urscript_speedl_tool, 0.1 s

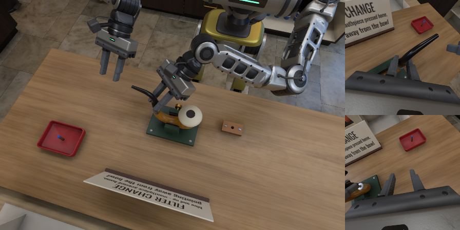R -191 524 378, -33 74 -58, -87 0 50, 40. L -48 541 286, -63 68 -38, -52 0 85, 22. Camera 679, 1 91 41, 100 -1 0

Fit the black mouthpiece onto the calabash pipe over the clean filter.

speedl(in_tool([0.000, 0.000, 0.000, 0.00, 0.00, 0.00]), a=5) # right
rq_move(163) # right
speedl(in_tool([-0.043, 0.000, 0.039, 0.00, 0.00, 0.00]), a=5) # left
rq_move(254) # left
